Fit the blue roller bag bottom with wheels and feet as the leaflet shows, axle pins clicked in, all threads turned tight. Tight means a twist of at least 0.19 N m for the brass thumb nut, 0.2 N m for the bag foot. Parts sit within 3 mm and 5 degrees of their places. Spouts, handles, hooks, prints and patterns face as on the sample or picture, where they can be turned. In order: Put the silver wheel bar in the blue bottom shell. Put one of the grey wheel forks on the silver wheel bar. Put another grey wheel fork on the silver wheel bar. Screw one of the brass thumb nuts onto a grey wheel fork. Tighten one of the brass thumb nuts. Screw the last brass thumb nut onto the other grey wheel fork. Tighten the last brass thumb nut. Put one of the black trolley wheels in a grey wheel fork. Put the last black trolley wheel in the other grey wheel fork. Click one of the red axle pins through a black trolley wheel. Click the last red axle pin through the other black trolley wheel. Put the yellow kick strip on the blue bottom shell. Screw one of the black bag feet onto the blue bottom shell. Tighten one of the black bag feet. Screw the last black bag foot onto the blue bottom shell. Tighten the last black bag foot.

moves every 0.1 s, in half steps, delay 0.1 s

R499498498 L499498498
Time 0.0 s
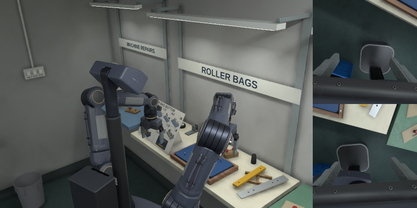C523 R568677535500600500581500441110e545617460 L490700605500600500581500441110e429618561

R499494498 L499494498
R499480498e500482500 L499480498e501482502
R499464498e500464500 L499464498e500464500
R499448498e500454500 L499448498e500452500
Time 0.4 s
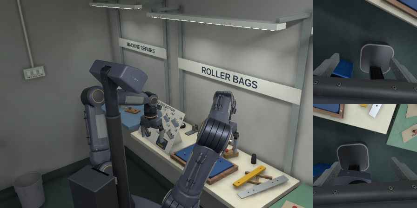C523 R568675535500600500581500441110e545616460 L490697605500600500581500441110e429617561

R499446498e500454500 L499446498e499454498
R499448498e500456500 L499446498e500456500
R499454498e500456500 L499454498e500456500
R497458497e500458500 L499460498e501458502
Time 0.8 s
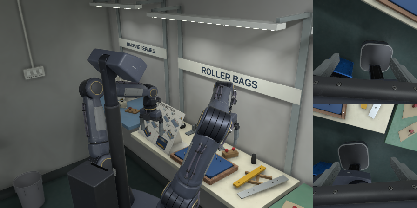C523 R568664535500600500581500441110e545606460 L490687605500600500581500441110e429607561

R499468498e501456502 L499468498e503458503
R499484498e501472502 Le503472503
hold
L499500498
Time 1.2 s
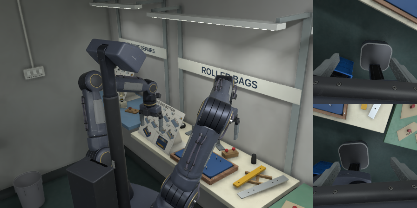C523 R568659535500600500580500441110e545598460 L490682605500600500581500441110e429599561

hold
hold
hold
B504503498
B511508494
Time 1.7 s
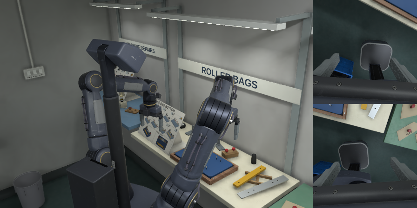C523 R568659535500600500581500441110e545598460 L490682605500600500581500441110e429599561

B520515488
B528521483
B536526479
B542531476
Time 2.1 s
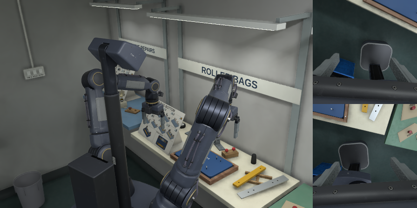C523 R570659540500600500579500438110e544598467 L494682613500600500579500439110e432599571

B547535473
B552538470
B556540468
B559542466
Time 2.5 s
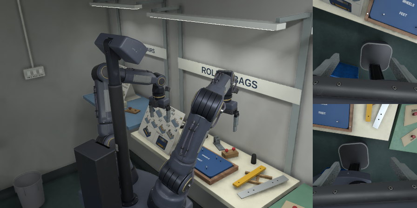C523 R573659556500600500574500433110e543598484 L503682634500600500574500433110e438599597

B558542466
B560543465
B556540468
B555539468
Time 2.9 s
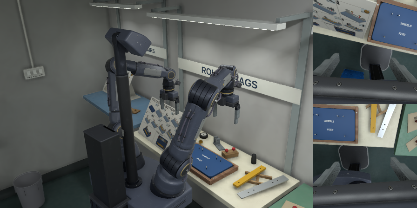C523 R581659575500600500567500426110e543598506 L518682660500600500567500426110e450599629

B550536471
B545533474
B539529477
B530522482
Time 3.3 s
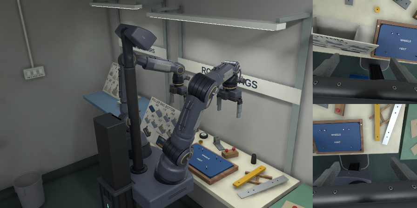C523 R588659591500600500560500420110e545598526 L533682681500600500561500420110e462599656

B523517487
B516512491
hold
hold
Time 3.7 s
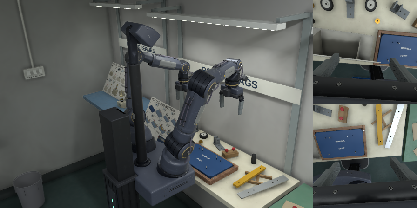C523 R592659599500600500557500418110e546598535 L541682691500600500557500418110e469599668

hold
hold
hold
hold
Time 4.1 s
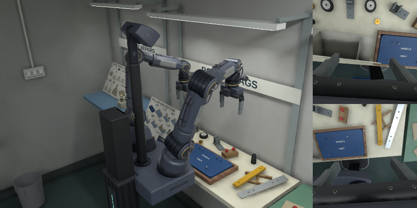C523 R592659598500600500557500418110e546598535 L541682690500600500557500418110e470599669

hold
hold
R508526486501502498460
R523556474501504498460
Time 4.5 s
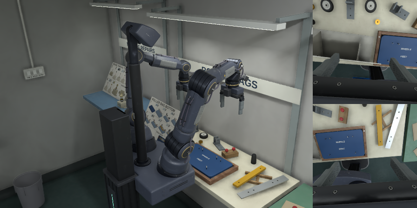C523 R593659599500600500557500418110e546598536 L541682691500600500557500418110e470599669

R534584462503508499460
R539594458503508499500
R538600455502508497460
R538598455502508497470
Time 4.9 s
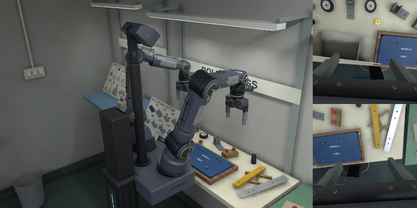C523 R599674592500600501553501415091e547599535 L541682691500600500557500418110e470599669

R538600455504508498500
R541598455504508498500
R541600455502510497500
R541600455502510497500
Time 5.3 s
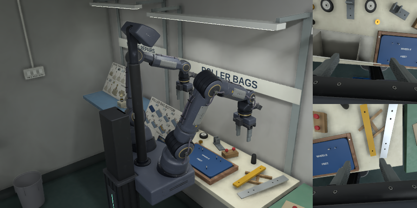C523 R607695584502600503548502413061e553600537 L541682691500600500557500418110e470599669

R540600456502508497500
R540600456501508498500
R540600456501508498500
R540598456502508497500
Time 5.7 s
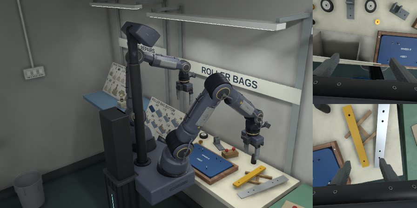C523 R616716575503600504543502410061e565606540 L541682691500600500557500418110e470599669

R537600457504508498500
R535598461504508498500
R525588470502508497500
R516574481
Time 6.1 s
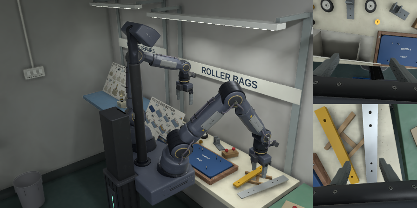C523 R624737566504600506538504407061e579616541 L541682691500600500557500418110e470599669

R505544491
R502516497
hold
R497498501
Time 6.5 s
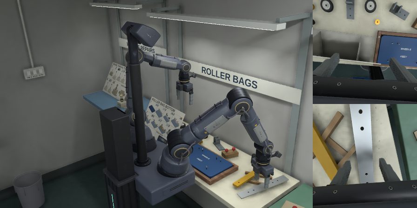C523 R627748564506600506536504407061e586622542 L541682691500600500557500418110e470599669

R497500501
R497514501503500499500
R497528501504500500500
R496530500504500500500
R497524501
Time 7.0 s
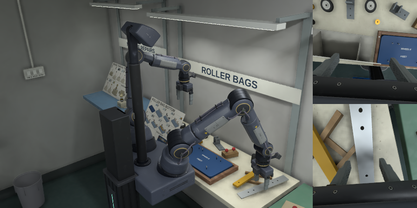C523 R626751564506600507536505407061e587625541 L541682691500600500557500418110e470599669

R497516501
R498510499
R498506499
R498502499
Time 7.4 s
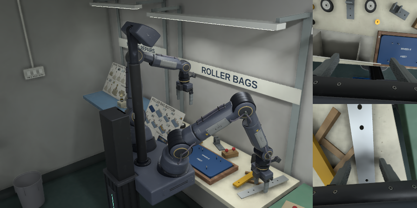C523 R626755564506599509536506407062e590627541 L541682691500600500557500418110e470599669

hold
R498502499500502500466
hold
R498502499498500499500
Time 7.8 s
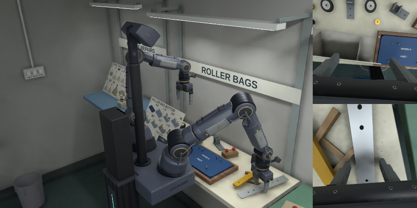C523 R626755564506599509536507407062e590628541 L541682691500600500557500418110e470599669

hold
hold
hold
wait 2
R497480498
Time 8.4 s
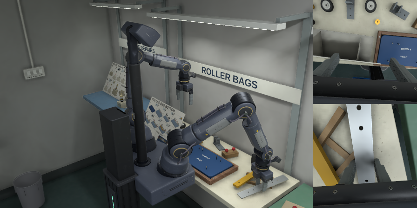C523 R627754564506599509536507407039e590627541 L541682691500600500557500418110e470599669

R492456502497496501500
R477438531498476499500
R456438558498454499500
R440454581497438498500
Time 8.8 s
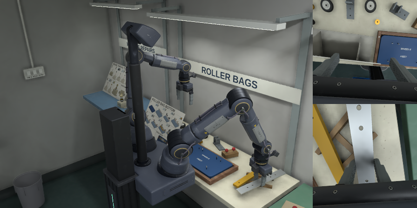C523 R624746567505599509545505411039e586622541 L541682690500600500557500418110e470599669

R431468592497432498500e483478529
R426480596496430500500e492486537
R426482596496430500500e496490542
R426484596497430498500e497494547
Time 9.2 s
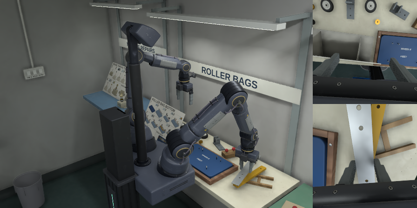C523 R610740586502600507581503442039e581617547 L541682691500600500557500418110e470599669

R426484596497430498500e496498549
R426484596497430498500
R427484594497432498500
R428484592497432498500
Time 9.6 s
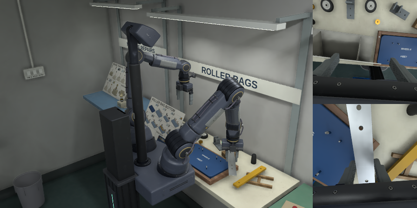C523 R596738605500600505599500488039e580616557 L541682691500600500557500418110e470600669

R426484596496430500500
R430488593496432500500
R431494592498434499500
R446512570498446499500
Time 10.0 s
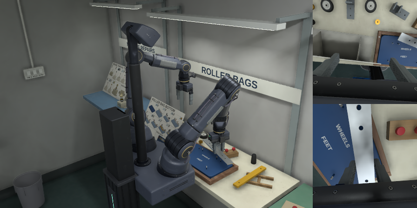C523 R581735625500600501593500536039e580618570 L541682691500600500557500418110e470599669

R463530546498462499500
R483526520500482500500
R494510506
hold
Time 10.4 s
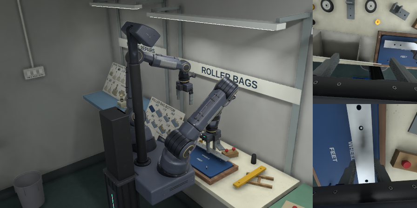C523 R575740634500600500582500557039e581623581 L541682691500600500557500418110e470599669

hold
R499498497500500500500
hold
R499500497
R497504498502500501500
R497508498
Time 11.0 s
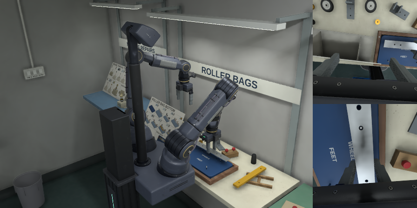C523 R575740633500600500582500557039e581623581 L541682691500600500557500418110e470599669

R498512496
R499516497
R498518499
R500514500
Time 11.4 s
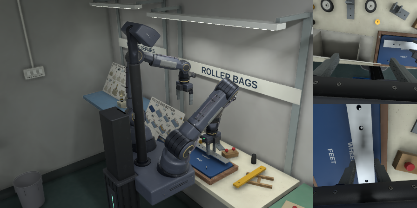C523 R575743633499600501582500557039e582624582 L541682691500600500557500418110e470599669

R498512499
R498512499
R498512499
R499510497
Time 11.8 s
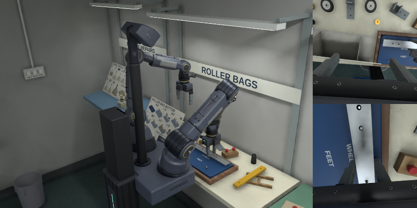C523 R574746633499600501582500557039e582626585 L541682691500600500557500418110e470599669

hold
R498500499
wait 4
R499496497
hold
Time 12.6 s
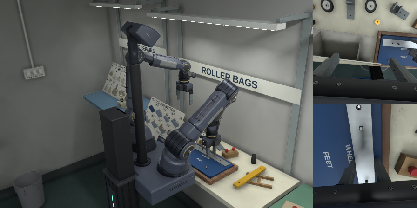C523 R575748633499600501582500557039e583627586 L541682691500600500557500418110e470599669

hold
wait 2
R497502498500500500519
hold
hold
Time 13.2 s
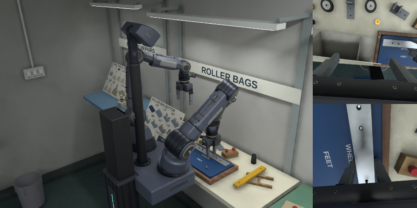C523 R574748633499600501582500557039e583627586 L541682691500600500557500418110e470599669

hold
hold
hold
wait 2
R500478500
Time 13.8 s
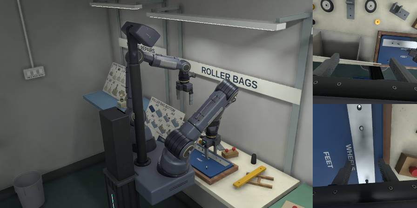C523 R574748633499600501582500557058e583627586 L541682691500600500557500418110e470599669

R502456504500502500504
R514448527500508500500
R527456556500516500500
R538470584500522500500
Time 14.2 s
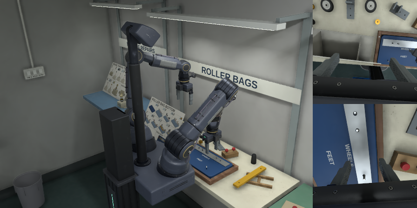C523 R576740637499600501584500554062e582624583 L541682691500600500557500418110e470599669

R544484594500524500500
R548492599500524500500e508550556
R547496596500524500500e504554559
R546498598500524500500e500560566
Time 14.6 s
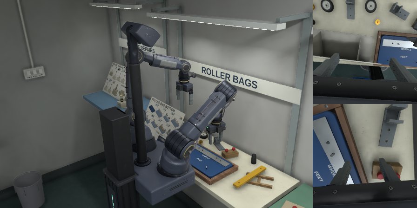C523 R586737656499600500592501539062e582630591 L541682691500600500557500418110e470599669

R544504594499522497500e492564568
R533522569501518498500
R521536543501512498500
R512528519501506498500
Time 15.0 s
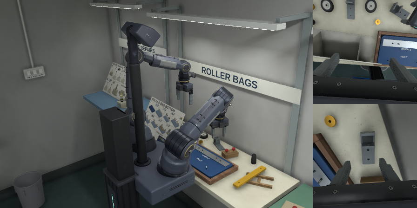C523 R593740673499600500597501526062e582643604 L541682691500600500557500418110e470600669

R504510505501502498500
hold
hold
hold
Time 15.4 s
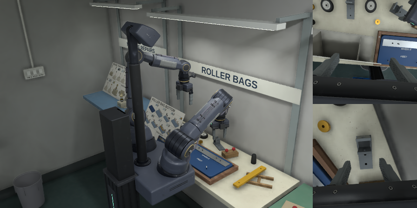C523 R594743675500600500597500524062e581647607 L541682691500600500557500418110e470600669

R499514497
R499530497
R499542497
R501542498
R501542498
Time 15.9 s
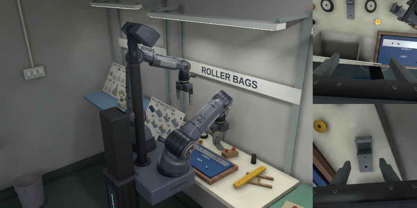C523 R594748674500600500597500524062e582650608 L541682691500600500557500418110e470600669

R499540497
R499530497
R499518497
hold
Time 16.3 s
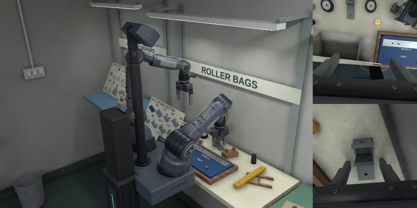C523 R595756674500600500597500524062e582655610 L541682691500600500557500418110e470600669

hold
R498498499500502500466
hold
hold
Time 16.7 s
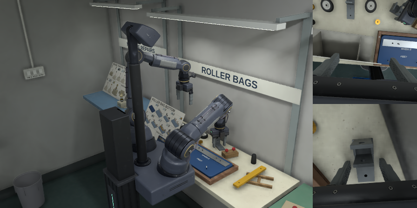C523 R595757674500600500597500524062e582655610 L541682691500600500557500418110e470600669

hold
hold
hold
hold
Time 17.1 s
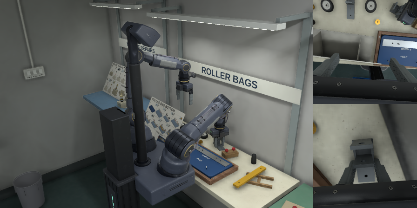C523 R595757675500600500597500523039e582655610 L541682691500600500557500418110e470600669

hold
R499478497 L476502516
R496456495500498500500 L452506537
R479434488501492498500 L429508556
R460430478500486500500 L420510564
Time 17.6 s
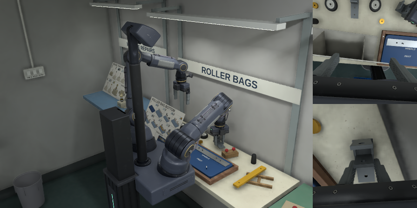C523 R594752674500600500597500524039e582653609 L535683696500600500557500418110e467599668

R439436466500480500500 L412510569
R423452456500476500500 L416510566
R414462449500474500500 L426508558
R411466447499474502500e486446468 L440508546
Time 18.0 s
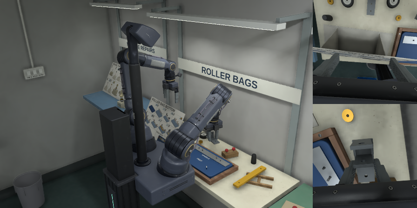C523 R581740667501600500593499538039e579638603 L518685710500600500557500418110e459599667

R408470447499474502500e484452472 L465504528
R413478450499476502500 L488500509
R433502460500480500500
R456522472500486500500
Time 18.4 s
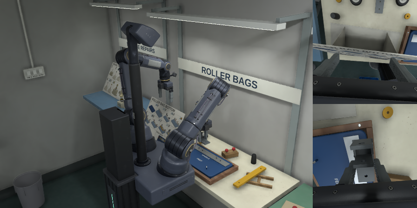C523 R563735657500600500584500554039e575628597 L512686715500600500557500418110e457599667

R480524486
R491510495
hold
hold
